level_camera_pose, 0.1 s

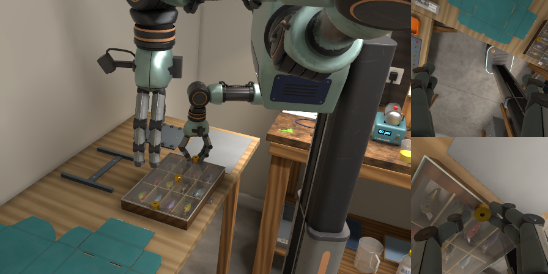R 10 710 1206, 1 100 0, 93 -1 36, 27, tips 0 -22 145, 12 22 146, -12 22 146. L -64 303 578, 0 100 0, 3 0 100, 126, tips 0 75 145, 12 -74 147, -12 -74 147. Base. Camera 763, 3 46 89, 100 -7 0
R502677551501600500593499536027t500500500i500500500m500500500 L484576395500600500503500600126t500500500i500500500m500500500 B500500500

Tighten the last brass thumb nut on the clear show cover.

R503677551501600500584499555033t500496501i500502500m500503501
